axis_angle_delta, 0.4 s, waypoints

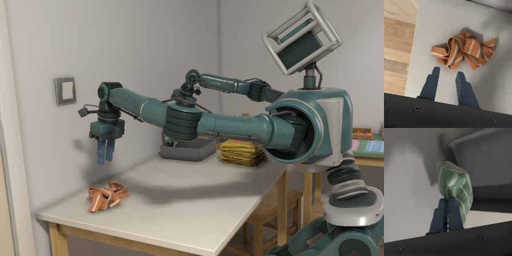R 682 -295 965, 45 -1 -89, -89 2 -45, 4. L 579 365 940, 20 1 -98, 0 -100 -1, 29. Base. Camera -162 1244 1237, 44 -88 -19, -90 -44 -4

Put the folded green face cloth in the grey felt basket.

right position: -0.2 0.2 -6.9; rotation: 0.89 0.40 0.24 0.4; gripper: 0.0
left position: 0.0 0.0 0.0
base: 0.0 0.0 0.0
